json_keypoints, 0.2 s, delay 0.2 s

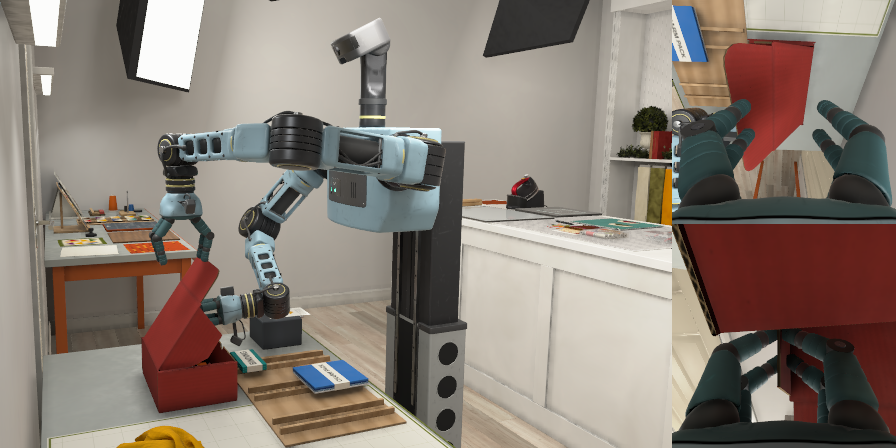R 468 -138 128, 98 -16 -12, 18 98 11, 0, tips 19 -9 128, 19 4 126, -19 8 128, -19 -5 126. L 496 -8 299, -1 0 -100, 100 2 -1, 68, tips 18 42 131, 19 -42 131, -19 -42 131, -19 42 131. Base. Camera 759 1309 552, -42 -90 -14, -91 42 1
{"right": {"points": [350.6, -119.0, 141.9, 466.5, -148.2, 126.6, 470.0, -128.7, 128.9], "thumb": [18.7, -9.1, 128.2], "index": [18.6, 3.7, 125.9], "middle": [-18.6, 8.0, 128.1], "ring": [-18.6, -5.2, 126.4]}, "left": {"points": [496.4, -7.0, 419.0, 539.8, -6.9, 298.7, 451.4, -8.3, 299.3], "thumb": [18.4, 42.3, 131.2], "index": [18.6, -42.3, 131.3], "middle": [-18.6, -42.3, 131.1], "ring": [-18.6, 42.1, 130.9]}, "base": [0.0, 0.0, 0.000]}

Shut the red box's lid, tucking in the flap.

{"right": {"points": [350.8, -119.4, 141.3, 466.7, -148.7, 126.5, 470.2, -129.1, 128.8], "thumb": [18.7, 6.1, 121.0], "index": [18.6, -19.2, 109.9], "middle": [-18.6, -17.7, 110.6], "ring": [-18.6, 19.8, 107.4]}, "left": {"points": [497.5, -44.9, 385.9, 541.8, -44.6, 265.8, 452.6, -44.9, 266.0], "thumb": [18.4, 42.7, 131.3], "index": [18.6, -42.7, 131.3], "middle": [-18.6, -42.6, 131.1], "ring": [-18.6, 41.8, 130.7]}, "base": [-0.2, -0.2, 0.000]}
